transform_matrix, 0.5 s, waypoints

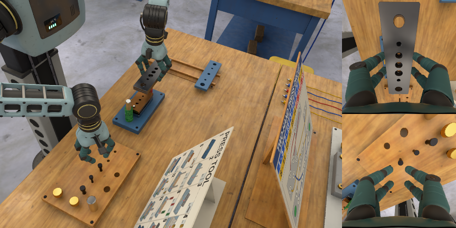R 434 -281 90, 0 0 -100, -55 -84 0, 23, tips 19 -19 132, 19 20 132, -19 20 131, -19 -20 131. L 439 71 150, 0 1 -100, 100 1 0, 49, tips 19 32 130, 19 -33 131, -19 -33 131, -19 32 131. Camera 791 -629 803, -24 62 -74, 90 43 7
right matrix: 0.838 -0.545 0.001 0.434 -0.545 -0.838 0.005 -0.281 -0.001 -0.005 -1.000 0.090; gripper: 0.023; thumb: 0.019 -0.019 0.132; index: 0.019 0.020 0.132; middle: -0.019 0.020 0.131; ring: -0.019 -0.020 0.131
left matrix: -0.008 1.000 -0.002 0.439 1.000 0.008 0.011 0.071 0.011 -0.002 -1.000 0.150; gripper: 0.049; thumb: 0.019 0.032 0.130; index: 0.019 -0.033 0.131; middle: -0.019 -0.033 0.131; ring: -0.019 0.032 0.131

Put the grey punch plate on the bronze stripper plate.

right matrix: 0.839 -0.545 0.004 0.435 -0.545 -0.839 0.000 -0.288 0.004 -0.003 -1.000 0.084; thumb: 0.019 -0.020 0.132; index: 0.019 0.020 0.131; middle: -0.019 0.021 0.131
left matrix: -0.007 1.000 -0.003 0.419 1.000 0.007 0.004 0.001 0.004 -0.003 -1.000 0.148; gripper: 0.034; thumb: 0.019 0.003 0.120; index: 0.019 0.011 0.111; middle: -0.019 0.011 0.111; ring: -0.019 -0.011 0.111
